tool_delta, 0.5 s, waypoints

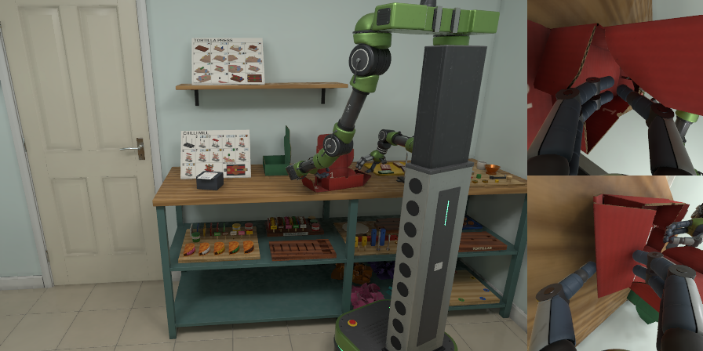R 560 591 1996, -74 66 -11, -56 -71 -43, 49, tips 0 -34 145, 12 32 147, -12 32 147. L 344 580 1922, 71 47 52, 42 -88 22, 4, tips 0 11 146, 12 -10 146, -12 -9 147. Base. Camera 1542, 0 30 95, 100 1 0

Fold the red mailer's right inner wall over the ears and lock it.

R496531535545491495466t500522494i500483496m500483496 L493494508495498499511t500500499i500495501m500482503 B500500500
